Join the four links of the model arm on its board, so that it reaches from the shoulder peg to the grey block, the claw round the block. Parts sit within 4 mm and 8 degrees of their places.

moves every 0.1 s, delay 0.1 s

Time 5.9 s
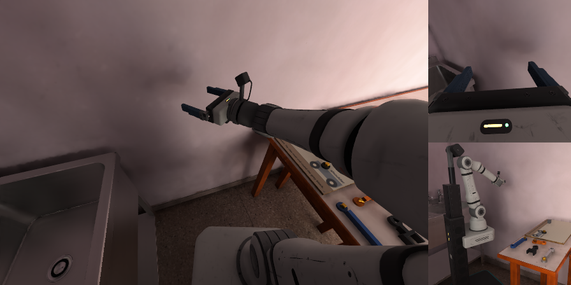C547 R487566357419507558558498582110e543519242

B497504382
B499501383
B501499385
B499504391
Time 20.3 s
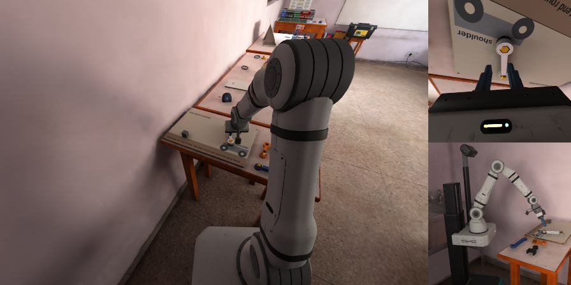C547 R531645395499590543400502493030e537526303

R538494467495482497506
R539495466495481498500
R540496465496479498504
R541498465497479498500
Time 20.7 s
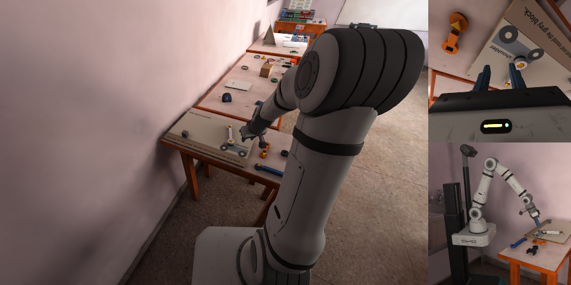C547 R546643381490593535406503467039e544522294

R541500464497479498503
R540502464497479498500
R540504464497479499500
R541505464497479500500
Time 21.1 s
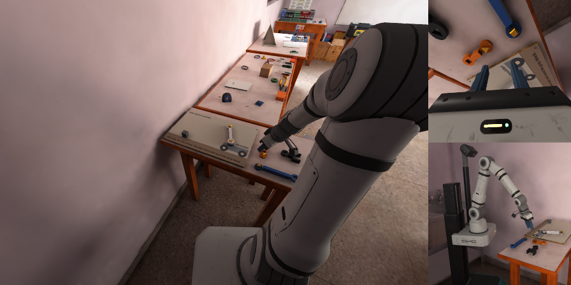C547 R563642366482594528420503440043e551521288

R541507464498479500500
R540509465499479500500
R539511466499480500500
R533513471499483500500
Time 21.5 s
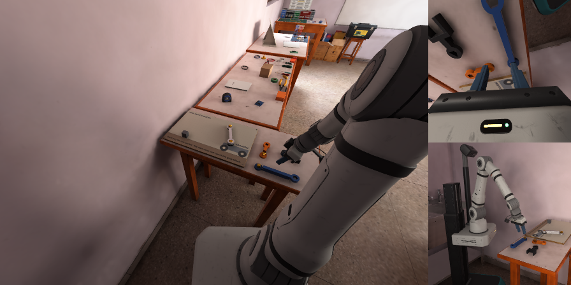C547 R580645352473594521442501419043e559522288

R524516478499486500500
R513518487499491500500
R505517495499496500500
R500512499
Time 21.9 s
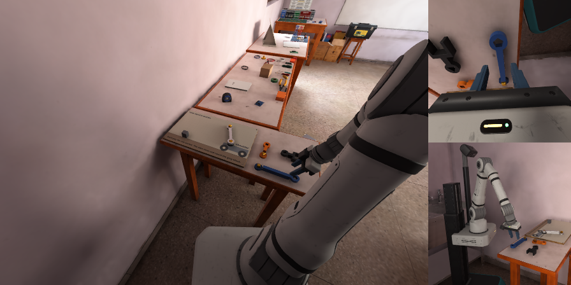C547 R588652344469594516456500410043e567525292

R498507500
hold
R500501500500499500500
hold
